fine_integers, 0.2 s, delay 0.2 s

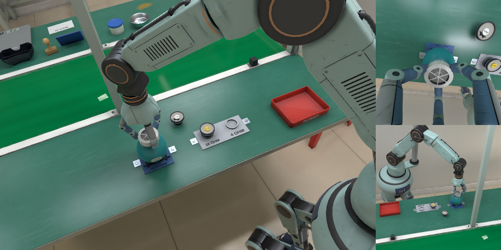R 483 233 117, 0 1 -100, -72 -69 0, 51, tips 0 -33 146, 29 17 146, -29 17 146. Base. Camera 57 443 709, 48 -41 -78, -72 -69 -8
48283,23301,11686,-28865,12281,42,5114,0,-3271,14583,2943,1708,14565,-2932,1715,14593,0,0,0

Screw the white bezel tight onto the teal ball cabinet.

48292,23324,11677,-28667,12742,57,3649,0,-2269,14232,1595,1008,14114,-1631,918,14143,5,3,-1
